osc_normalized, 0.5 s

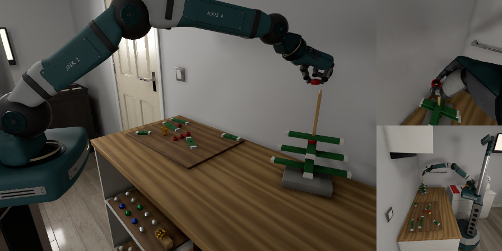R 864 77 1178, 39 51 -77, 79 -61 0, 10, tips 15 29 124, 15 65 125, 7 45 63. Base. Camera 367 -597 1322, 13 93 -35, 99 -15 -4

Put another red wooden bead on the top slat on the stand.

[0.049, -0.058, 0.002, -0.001, 0.001, -0.022, 1.00, 0.000, 0.000, 0.000, 0.000, 0.000, 0.000, 0.000, 0.000, 0.000, 0.000, 0.000, 0.000]
